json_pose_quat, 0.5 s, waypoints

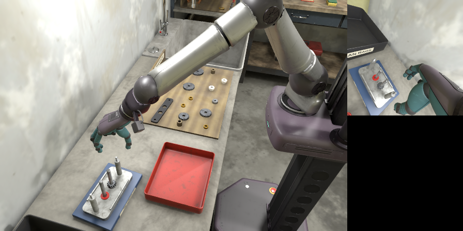R 640 299 1046, 1 0 -100, 96 28 1, 70, tips 15 4 124, 24 89 125, 7 89 125, -10 41 64, -22 39 59. Base. Camera 357 810 1697, 13 -72 -68, -98 -20 1
{"arm": {"position": [0.640, 0.299, 1.046], "rotation": [0.005, 0.599, 0.801, 0.005], "gripper": 0.070, "thumb": [0.015, 0.004, 0.124], "index": [0.024, 0.089, 0.125], "middle": [0.007, 0.089, 0.125], "ring": [-0.010, 0.041, 0.064], "little": [-0.022, 0.039, 0.059]}, "base": [0.000, 0.000, 0.000]}

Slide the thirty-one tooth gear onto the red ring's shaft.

{"arm": {"position": [0.591, 0.097, 1.057], "rotation": [0.004, 0.698, 0.716, 0.004], "index": [0.023, 0.090, 0.125], "ring": [-0.010, 0.040, 0.066], "little": [-0.021, 0.039, 0.059]}}
